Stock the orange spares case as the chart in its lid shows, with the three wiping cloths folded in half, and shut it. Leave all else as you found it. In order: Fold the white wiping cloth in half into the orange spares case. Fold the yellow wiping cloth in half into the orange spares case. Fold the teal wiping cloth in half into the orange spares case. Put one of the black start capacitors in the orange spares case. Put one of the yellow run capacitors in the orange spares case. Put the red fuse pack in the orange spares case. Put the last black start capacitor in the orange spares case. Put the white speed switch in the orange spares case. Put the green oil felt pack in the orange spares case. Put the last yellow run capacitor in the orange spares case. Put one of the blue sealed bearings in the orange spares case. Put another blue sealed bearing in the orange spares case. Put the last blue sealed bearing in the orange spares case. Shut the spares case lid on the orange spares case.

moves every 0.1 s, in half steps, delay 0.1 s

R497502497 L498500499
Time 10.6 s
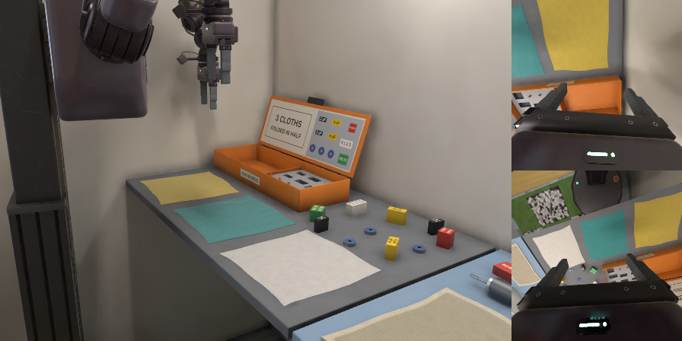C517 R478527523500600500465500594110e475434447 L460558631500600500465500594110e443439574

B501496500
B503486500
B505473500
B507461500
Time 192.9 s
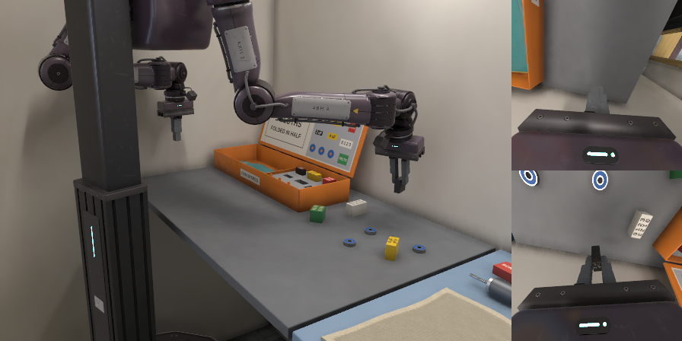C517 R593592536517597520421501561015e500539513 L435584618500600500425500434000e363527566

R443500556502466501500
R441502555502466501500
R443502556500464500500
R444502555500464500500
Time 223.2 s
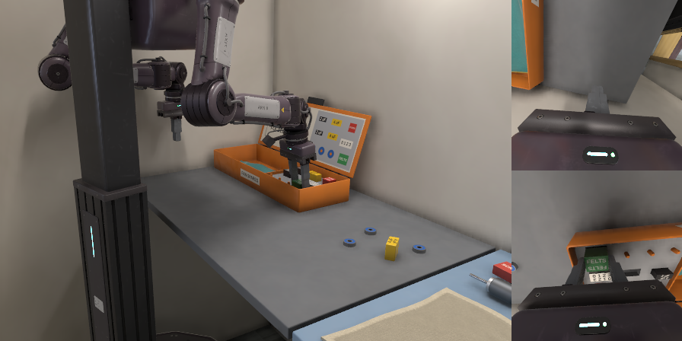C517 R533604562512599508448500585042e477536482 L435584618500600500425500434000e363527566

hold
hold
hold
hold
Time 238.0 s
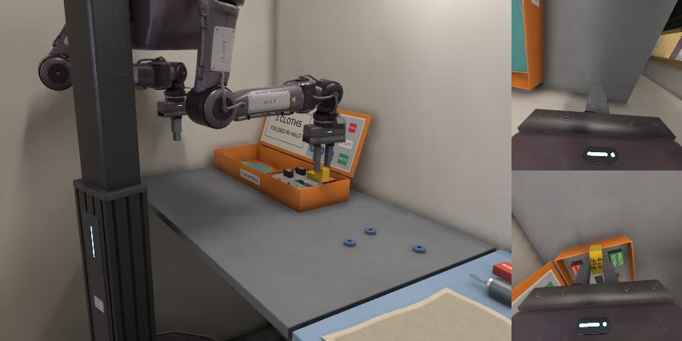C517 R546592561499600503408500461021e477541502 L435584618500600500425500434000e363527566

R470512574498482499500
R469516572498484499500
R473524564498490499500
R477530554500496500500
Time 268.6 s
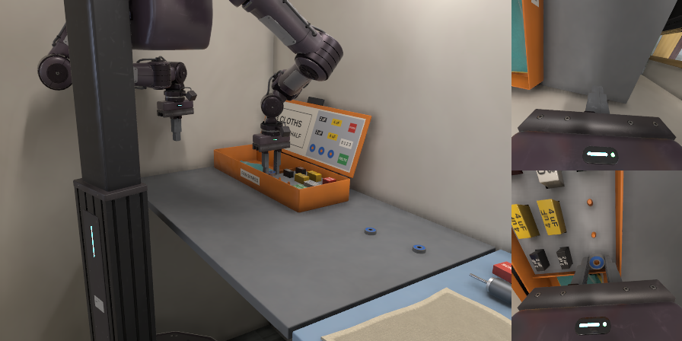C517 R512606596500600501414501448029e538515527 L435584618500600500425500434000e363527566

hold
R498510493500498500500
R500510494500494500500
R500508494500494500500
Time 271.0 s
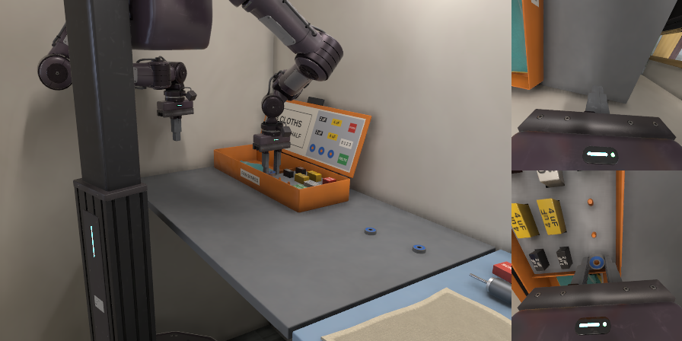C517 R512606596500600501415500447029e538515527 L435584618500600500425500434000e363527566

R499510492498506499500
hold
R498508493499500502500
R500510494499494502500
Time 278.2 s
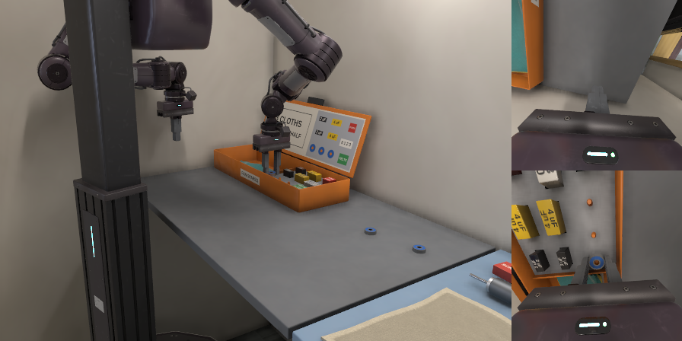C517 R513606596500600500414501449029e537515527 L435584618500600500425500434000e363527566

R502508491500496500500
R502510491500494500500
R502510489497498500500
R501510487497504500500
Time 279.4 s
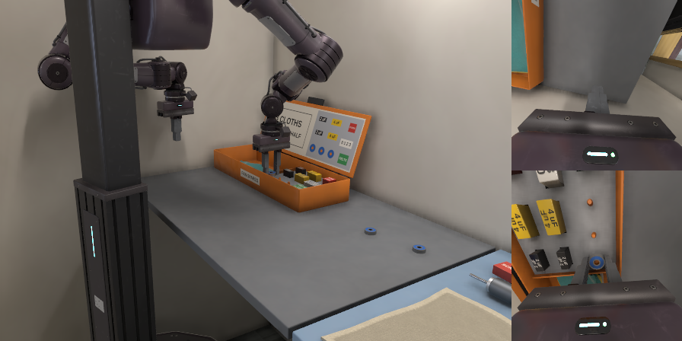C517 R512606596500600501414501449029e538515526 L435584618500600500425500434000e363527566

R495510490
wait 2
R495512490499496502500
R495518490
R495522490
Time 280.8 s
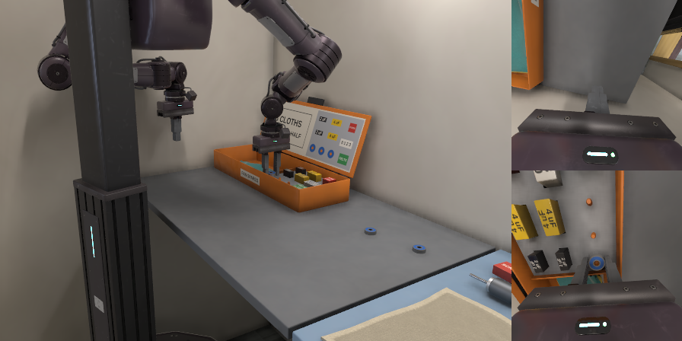C517 R512607596501600501414501449029e537516526 L435584618500600500425500434000e363527566

hold
hold
hold
R495514490499498502510
R497508492499498502506
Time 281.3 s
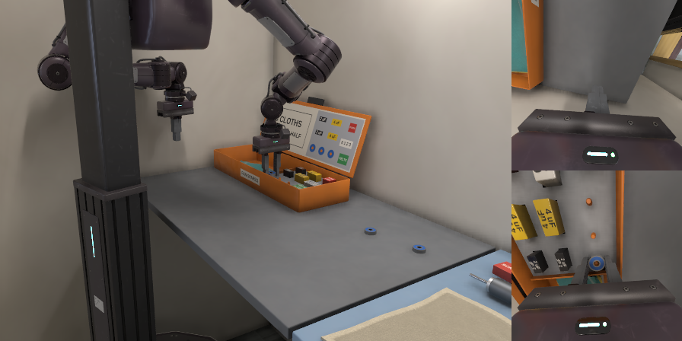C517 R512608596501600501414501449029e537516527 L435584618500600500425500434000e363527566

hold
R495506493
hold
R498504496500500500500
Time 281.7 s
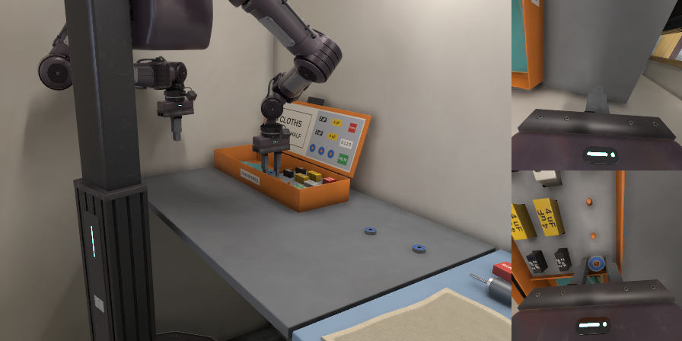C517 R512608595500600500415500448035e537516526 L435584618500600500425500434000e363527566

hold
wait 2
R500498497
R501492498
R503486500
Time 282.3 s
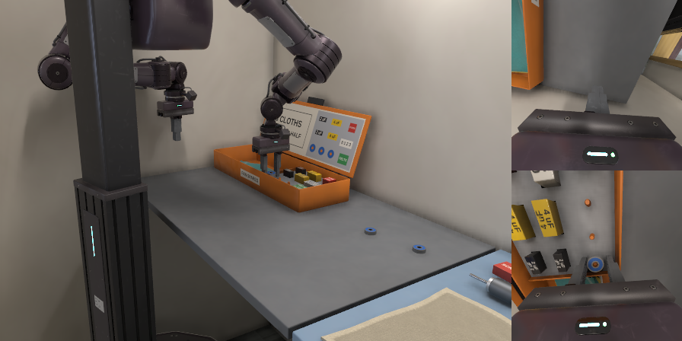C517 R512608595500600500415500448035e537516526 L435584618500600500425500434000e363527566

R503484500500500500500
R501486498
R501488498
R501490498
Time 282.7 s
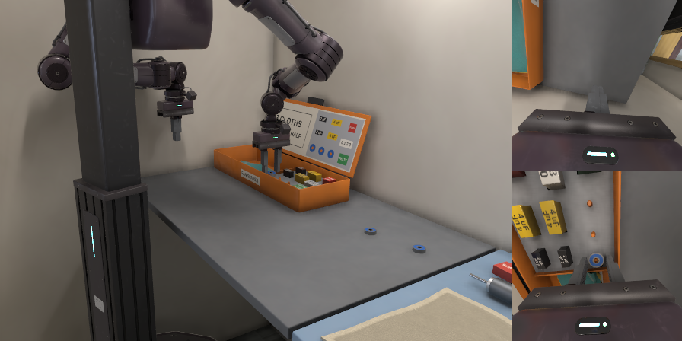C517 R512604595500600500415500448035e538515527 L435584618500600500425500434000e363527566

R500494497
hold
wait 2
R501502498500500500479
hold
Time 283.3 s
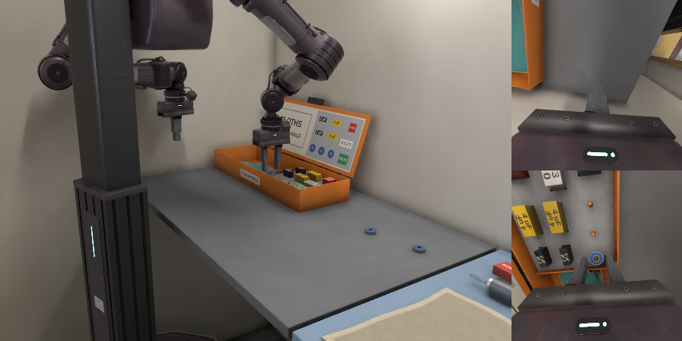C517 R512603595500600500415500448035e538514527 L435584618500600500425500434000e363527566

hold
hold
hold
hold
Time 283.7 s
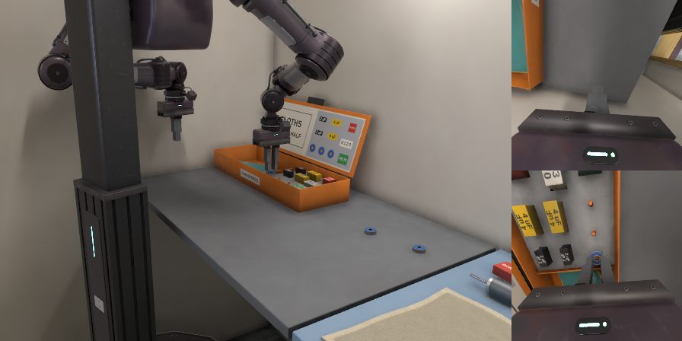C517 R512603596500600500415500448014e538514527 L435584618500600500425500434000e363527566

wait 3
R501504496
R503506497
R501506498
hold
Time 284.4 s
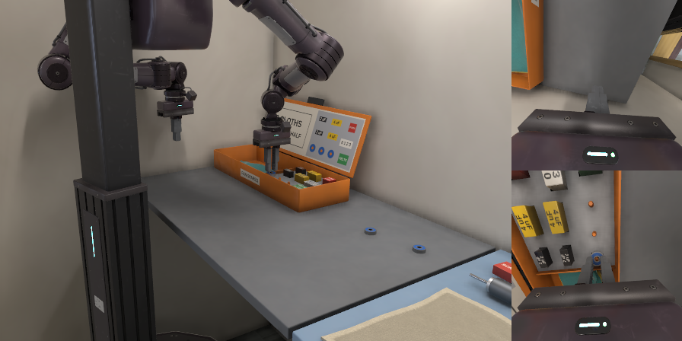C517 R513603596500600500415500448014e538514527 L435584618500600500425500434000e363527566

hold
hold
R501506498
R501512498
R500514497
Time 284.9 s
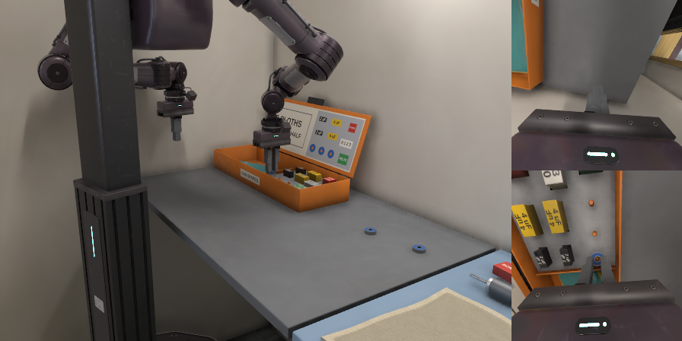C517 R513604596500600500415500448014e538515527 L435584618500600500425500434000e363527566

R501516496
R500520494
R500524494
R500526494
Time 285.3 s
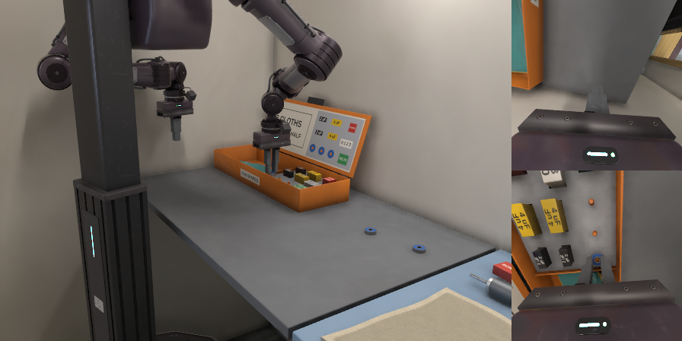C517 R513605596500600501415501448014e538515527 L435584618500600500425500434000e363527566

R501528493
R501526493
R501524493
R501524493
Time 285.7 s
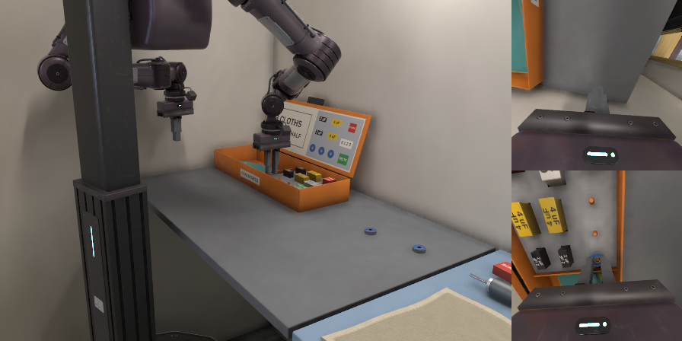C517 R513606596500600500415500448014e537515528 L435584618500600500425500434000e363527566

R501526493
hold
R501524493
R501524493
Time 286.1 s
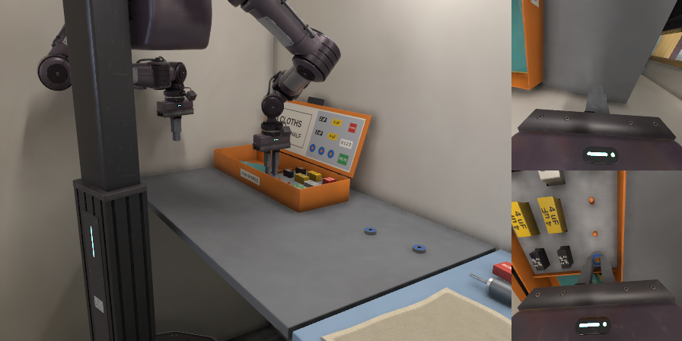C517 R513607596500600500415500448014e537515528 L435584618500600500425500434000e363527566

R501526493
hold
hold
R501502493500500500532
R501480490
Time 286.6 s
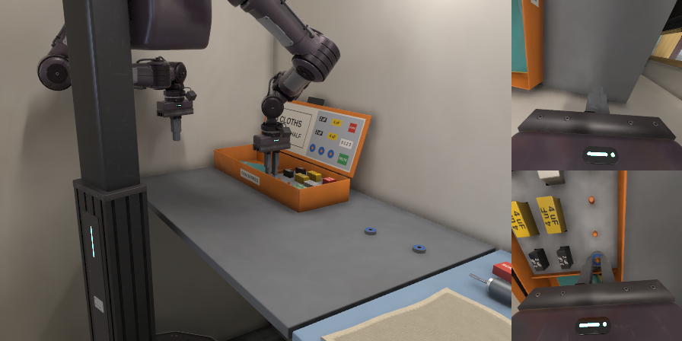C517 R513607596500600500415500448014e537515528 L435584618500600500425500434000e363527566

R509464484
R518464470
R535474445
R550482427
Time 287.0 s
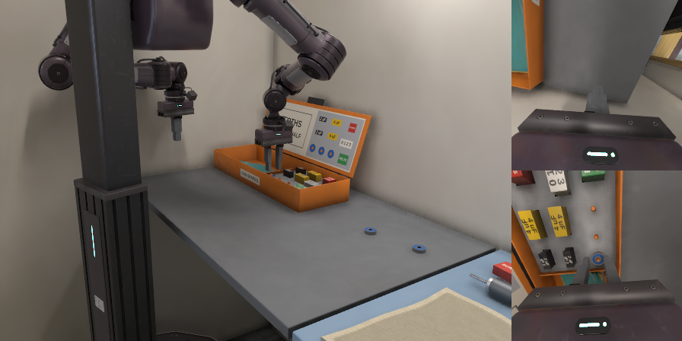C517 R515601593500600500415500448033e540514524 L435584618500600500425500434000e363527567

R557490422
R555496425
R551498433
R547500434
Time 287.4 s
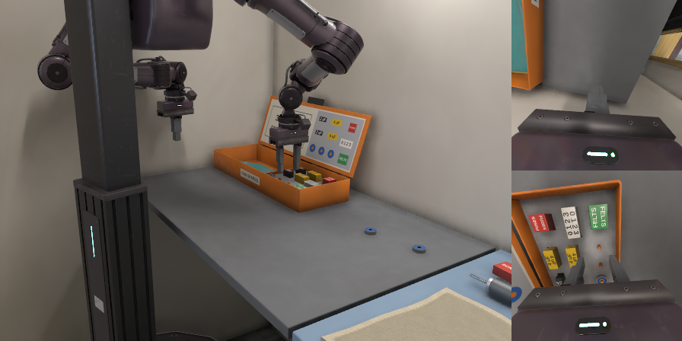C517 R528597575500600500415500448046e547507503 L435584618500600500425500434000e363527566

R547502434
R548500433
R548500433
R548502433
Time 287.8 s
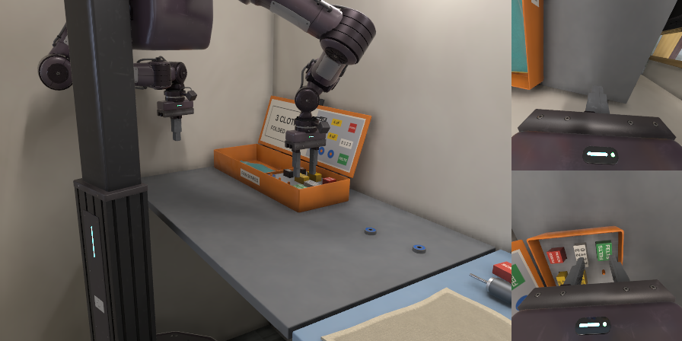C517 R538597561500600500415500448046e548500489 L435584618500600500425500434000e363527566

R548504433
R546506432
R549506431
R549508431
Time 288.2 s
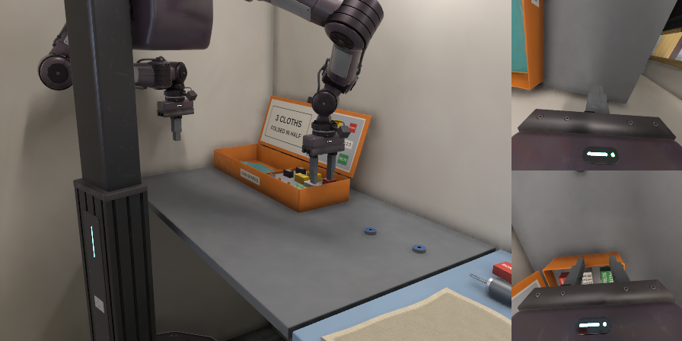C517 R548597548500600500415500448046e548495480 L435584618500600500425500434000e363527566

R549510431
R549514431
R547516434
R544518438
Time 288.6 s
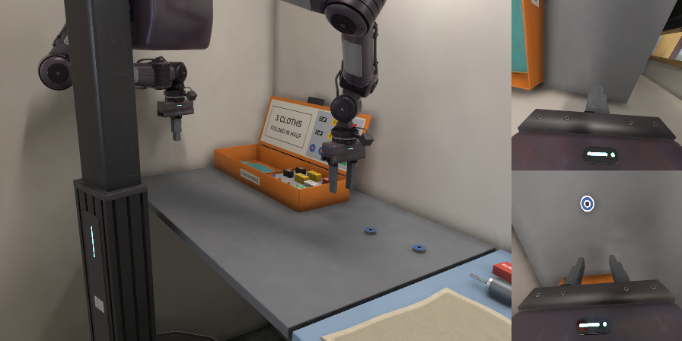C517 R559599533500600500415500448046e546488472 L435584618500600500425500434000e363527566

R543526439
R539532444
R534540452
R527544460e505508512
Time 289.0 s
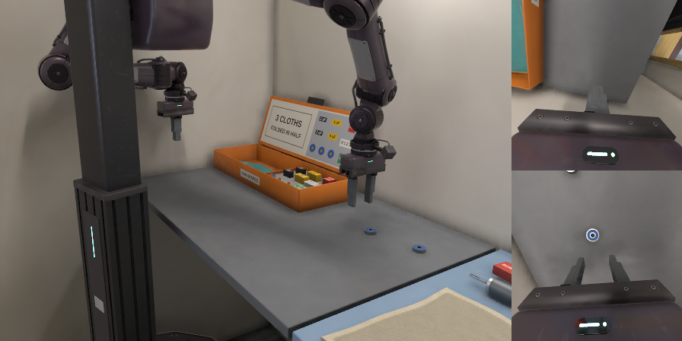C517 R568604520500600500415500448046e545486468 L435584618500600500425500434000e363527566

R518540470
R514528483
R506516490
hold
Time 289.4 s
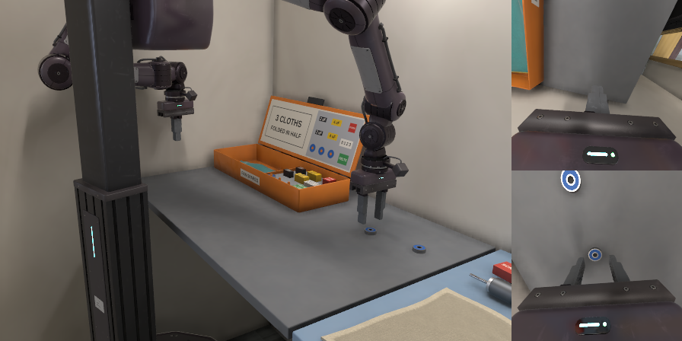C517 R573611514500600500415500448046e545488470 L435584618500600500425500434000e363527566

hold
hold
R500512497
R500522500
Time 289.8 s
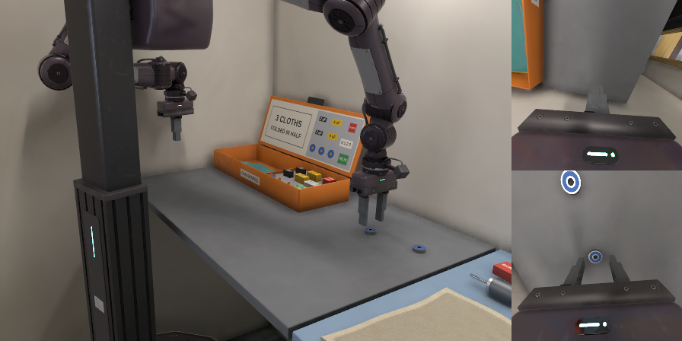C517 R573612514500600500415500448046e545489471 L435584618500600500425500434000e363527566

R500524503
R502522501
R500522500
R500522500
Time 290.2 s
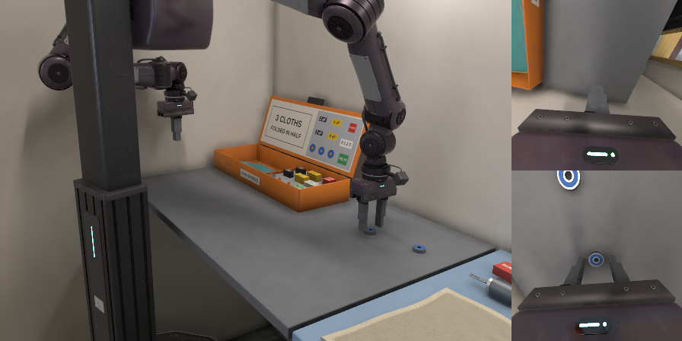C517 R573617514500600500415500448046e545491472 L435584618500600500425500434000e363527566

hold
R500506497
hold
hold
R500504500502500501460
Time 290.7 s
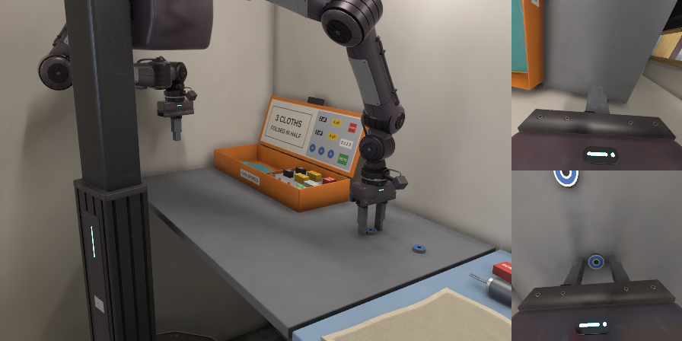C517 R573619514500600500415500448046e545493474 L435584618500600500425500434000e363527566

R500504500502500501460
R501502498500500500460
hold
hold
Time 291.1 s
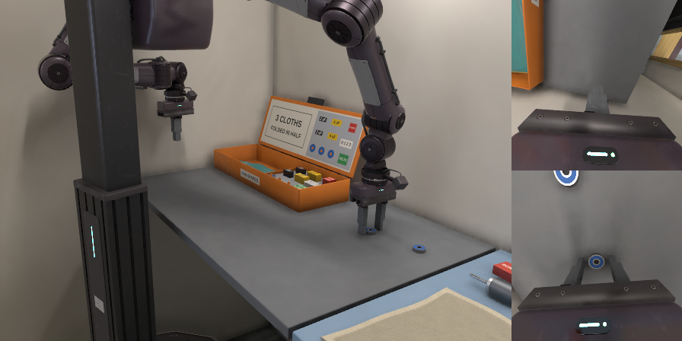C517 R573619515500600500415500448039e545493474 L435584618500600500425500434000e363527566

R500504497501500498468
hold
hold
hold
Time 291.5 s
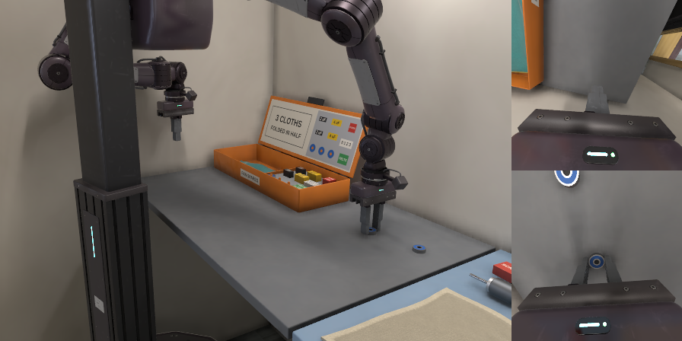C517 R573618515500600500415501448028e545493473 L435584618500600500425500434000e363527566

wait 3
R500482497
R498460499
R492448512
R479446527
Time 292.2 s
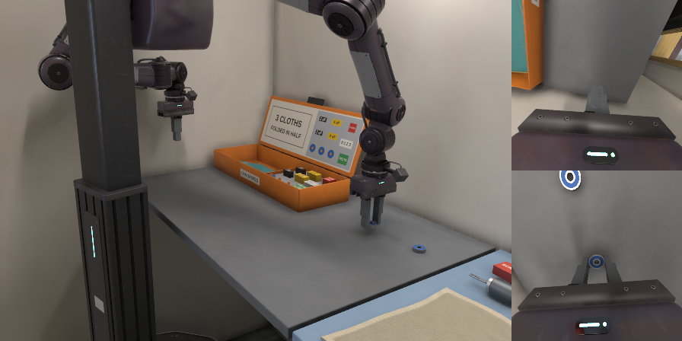C517 R573612515501600500415501448028e545490471 L435584618500600500425500434000e363527566

R465450546
R452458561
R449468567
R449478564
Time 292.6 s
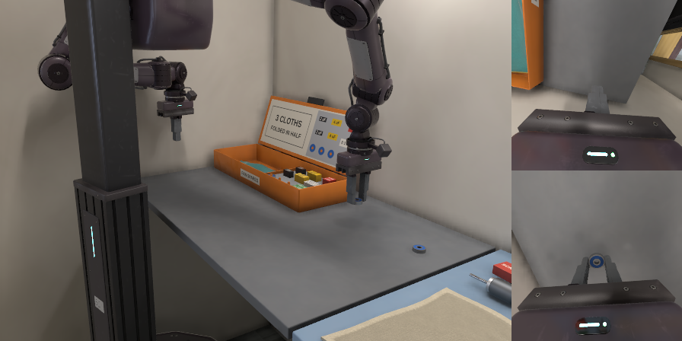C517 R563601529501600500415501448028e546486470 L435584618500600500425500434000e363527566

R449482564
R450486563
R448492563
R446498565e512532556
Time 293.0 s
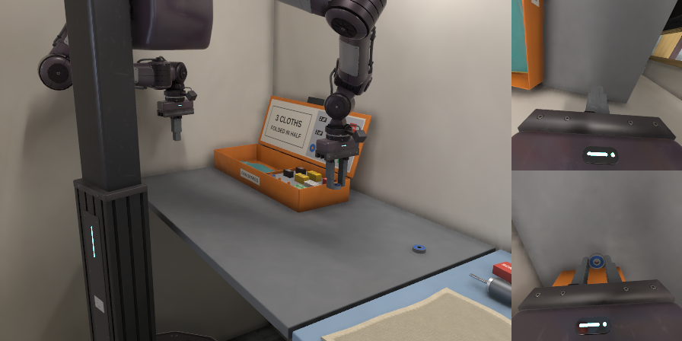C517 R553597542501600500415501448028e547490475 L435584618500600500425500434000e363527566

R448500566
R450502563
R449504564
R449504564
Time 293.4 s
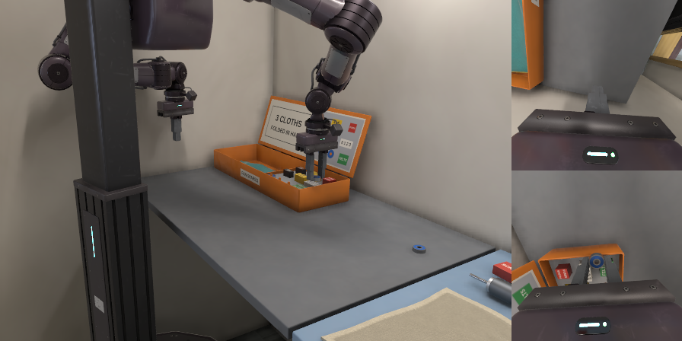C517 R541597557500600500415501448028e548497485 L435584618500600500425500434000e363527566

R449504564
R449506564
R448512566
R449516564
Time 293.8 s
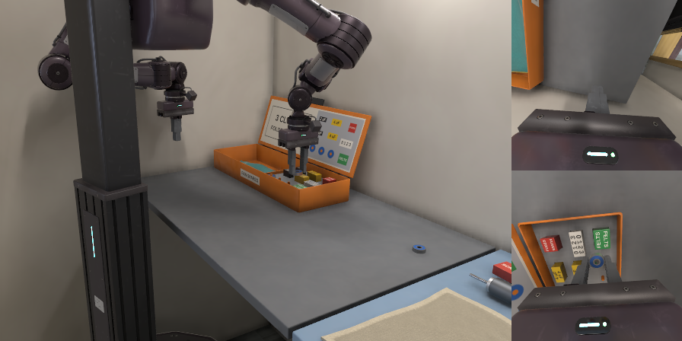C517 R530597572500600500415501448028e547506499 L435584618500600500425500434000e363527566

R455518554
R466520542
R475522529
R484522518
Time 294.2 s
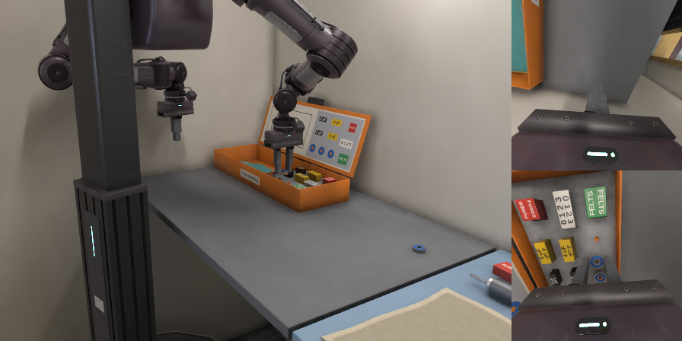C517 R521601584500600500415500448028e543512513 L435584618500600500425500434000e363527566

R492516506
R498506499
hold
hold
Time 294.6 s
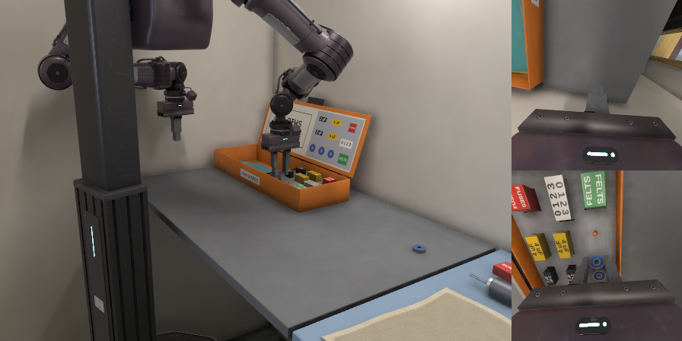C517 R519604586500600500415501448028e541514516 L435584618500600500425500434000e363527566

R498504496
R498506496499502502500
R498508496
R500508497
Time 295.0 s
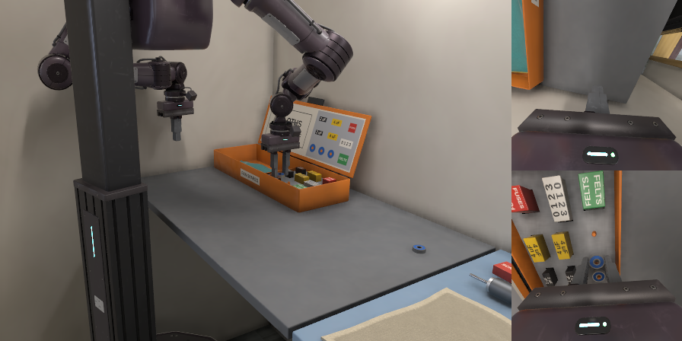C517 R519604586500600500414500449028e541514516 L435584618500600500425500434000e363527566

R500508497
R500508497
hold
hold
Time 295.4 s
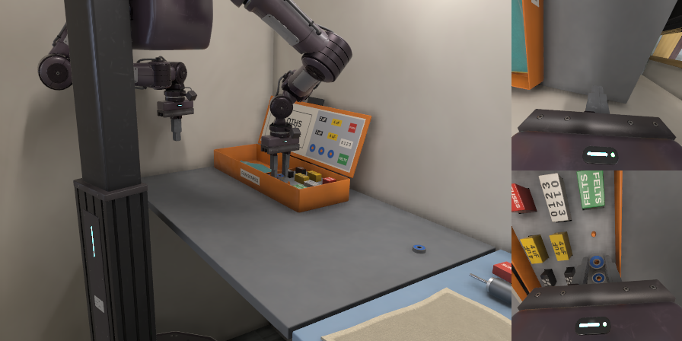C517 R519605586500600500414500449028e541514516 L435584618500600500425500434000e363527566

hold
R503508497
R503512497
R503514497
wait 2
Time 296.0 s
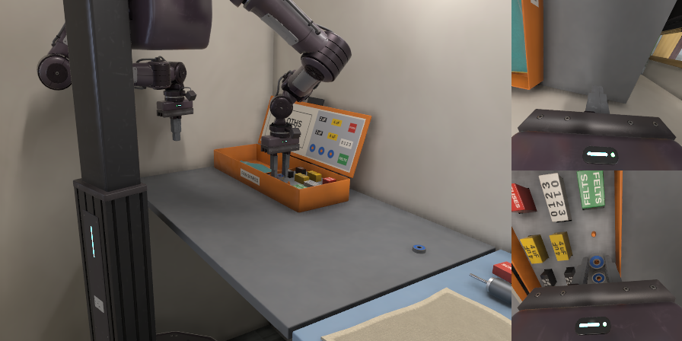C517 R519605586500600500414500448028e541514516 L435584618500600500425500434000e363527566

R503516497
hold
hold
R501514496
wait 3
